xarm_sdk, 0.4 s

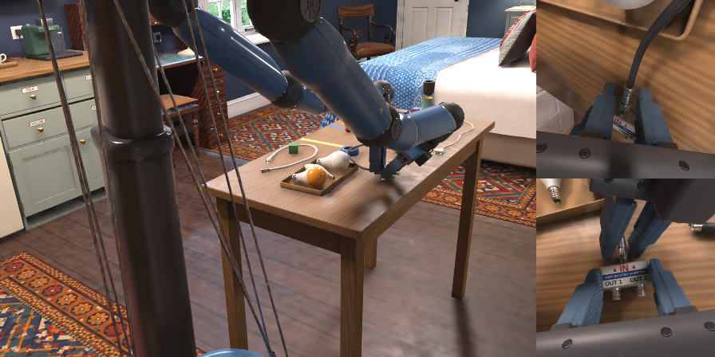R 598 35 32, -21 61 -77, 94 33 0, 54. L 585 78 25, -37 -35 -86, 83 29 -47, 26. Base. Camera -383 -887 559, 49 78 -38, 84 -55 -5
right.set_servo_cartesian([598.1, 35.4, 32.0, -179.8, -40.0, 109.1])
right.set_gripper_position(488)
left.set_servo_cartesian([585.2, 77.7, 25.4, -151.1, 10.6, 115.1])
left.set_gripper_position(234)
base.move(0.0, 0.0, 0.0)

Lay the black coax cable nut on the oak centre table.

right.set_servo_cartesian([597.5, 35.2, 32.0, -179.8, -40.0, 109.1])
right.set_gripper_position(399)
left.set_servo_cartesian([585.3, 76.6, 25.0, -160.5, 10.9, 113.4])
left.set_gripper_position(160)
base.move(0.1, 0.0, 0.0)
